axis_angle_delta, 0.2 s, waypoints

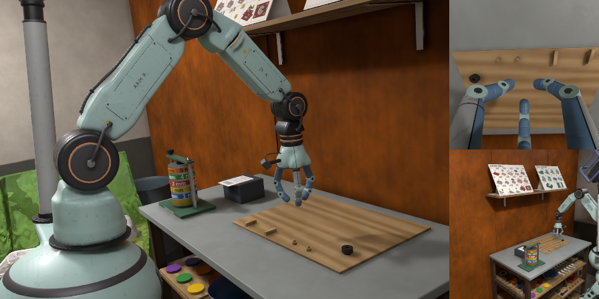R 500 -27 129, 0 1 -100, 51 86 1, 37, tips 0 -26 147, 23 13 146, -23 14 147. Base. Camera -178 -878 498, 48 86 -19, 85 -50 -12

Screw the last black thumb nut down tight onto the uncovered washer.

position: 0.6 -3.7 -1.0; rotation: -0.05 0.00 1.00 9.5; gripper: 3.7; thumb: 0.0 0.0 0.0; index: 0.0 -0.1 0.0; middle: 0.0 0.0 0.0
